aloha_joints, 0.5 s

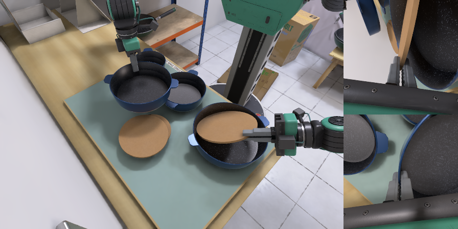R joints 92 45 -94 99 -88 79 -97, 620 -206 137, 6 12 -99, 48 87 13, 3. L joints 45 67 -59 105 133 -31 -1, 607 252 118, 43 -83 -35, 19 46 -87, 5. Torso joints 597. Camera 974 273 601, -47 -39 -79, -64 77 0
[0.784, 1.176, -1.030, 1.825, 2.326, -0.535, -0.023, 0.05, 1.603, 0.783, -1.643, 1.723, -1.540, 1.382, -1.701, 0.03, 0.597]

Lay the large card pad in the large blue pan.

[0.776, 1.174, -1.029, 1.827, 2.322, -0.523, -0.026, 0.62, 1.601, 0.791, -1.638, 1.730, -1.539, 1.370, -1.703, 0.00, 0.597]
